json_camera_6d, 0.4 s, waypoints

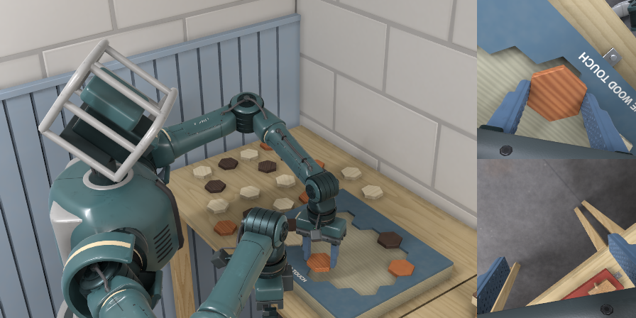R 55 295 1250, 4 86 51, -4 -51 86, 110. L 200 243 1656, 4 85 52, -89 -21 42, 57. Base. Camera 1153, -4 -86 -51
{"right": {"position": [0.055, 0.295, 1.250], "rotation": [-0.998, 0.059, -0.015, -0.043, -0.505, 0.862], "gripper": 0.110}, "left": {"position": [0.200, 0.243, 1.656], "rotation": [-0.463, 0.475, -0.748, -0.885, -0.208, 0.416], "gripper": 0.057}, "base": [0.000, 0.000, 0.000]}

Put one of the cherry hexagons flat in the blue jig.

{"right": {"position": [0.054, 0.294, 1.250], "rotation": [-0.998, 0.059, -0.015, -0.043, -0.505, 0.862], "gripper": 0.110}, "left": {"position": [0.203, 0.261, 1.667], "rotation": [-0.464, 0.475, -0.748, -0.885, -0.209, 0.416], "gripper": 0.047}, "base": [0.000, 0.000, 0.000]}
